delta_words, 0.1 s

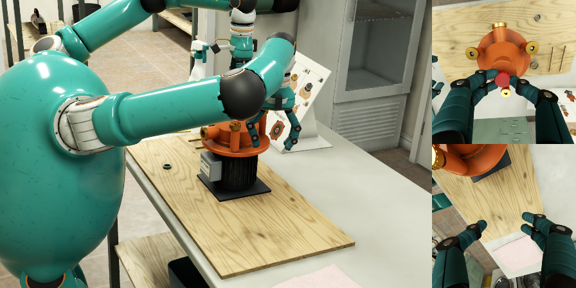R 158 589 1309, 0 100 -1, 100 0 6, 59, tips 0 -39 145, 12 38 147, -12 37 147. L 79 518 1483, 0 100 0, -28 1 96, 17, tips 0 17 144, 12 -18 146, -12 -17 146. Base. Camera 813, 2 42 91, 100 -4 0

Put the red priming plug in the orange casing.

R right 1 open 1t500500500i500501500m500500500 L right 1 down 1 away 1 cw 21 close 15t500470484i500527487m500524489
